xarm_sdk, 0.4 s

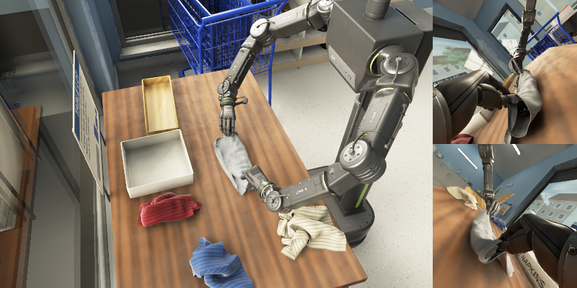R 516 -54 863, 16 62 -77, 20 74 64, 0, tips 11 35 105, 18 43 106, 1 42 107, -11 39 102, -23 40 91. L 508 171 866, 17 -62 -77, -21 74 -64, 0, tips 14 -38 104, 19 -47 107, 4 -34 103, -10 -38 102, -23 -40 91. Base. Camera 789 919 1906, -14 -66 -74, -97 24 -3
right.set_servo_cartesian([515.7, -54.4, 862.8, 140.2, -0.4, 165.2])
right.set_gripper_position(0)
right.move_thumb(10.9, 34.7, 104.9)
right.move_index(18.3, 43.5, 105.9)
right.move_middle(1.3, 42.2, 106.8)
right.move_ring(-10.7, 38.6, 102.4)
right.move_little(-23.3, 39.6, 91.3)
left.set_servo_cartesian([507.8, 170.8, 865.6, -140.4, -0.3, -164.7])
left.set_gripper_position(0)
left.move_thumb(13.6, -38.3, 104.4)
left.move_index(18.6, -47.1, 106.9)
left.move_middle(3.9, -33.9, 102.7)
left.move_ring(-10.4, -38.3, 102.5)
left.move_little(-22.9, -40.0, 91.3)
base.move(0.0, 0.0, 0.0)

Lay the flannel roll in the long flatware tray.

right.set_servo_cartesian([514.4, -53.8, 880.3, 144.8, -0.5, 161.5])
right.set_gripper_position(2)
right.move_thumb(18.1, 71.6, 82.6)
right.move_index(14.6, 20.7, 93.7)
right.move_middle(5.0, 29.1, 99.3)
right.move_ring(-10.7, 38.5, 102.4)
left.set_servo_cartesian([508.4, 171.2, 882.6, -145.1, 0.0, -161.0])
left.move_thumb(17.8, -72.7, 82.5)
left.move_index(15.1, -22.7, 94.8)
left.move_middle(5.1, -28.4, 98.6)
left.move_little(-22.8, -39.9, 91.3)
base.move(0.0, -0.1, 0.0)
